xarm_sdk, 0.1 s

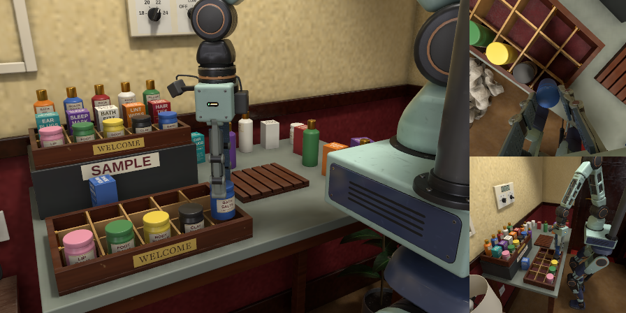R 289 242 911, 0 -1 -100, 80 -60 0, 44. Base. Camera -311 536 1192, 83 -45 -33, -48 -88 -2
arm.set_servo_cartesian([288.5, 241.9, 911.0, 179.9, 0.3, 53.1])
arm.set_gripper_position(269)
base.move(0.0, 0.0, 0.0)

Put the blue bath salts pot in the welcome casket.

arm.set_servo_cartesian([287.6, 242.3, 890.0, 179.8, 0.2, 53.1])
arm.set_gripper_position(246)
base.move(0.0, -0.1, 0.0)
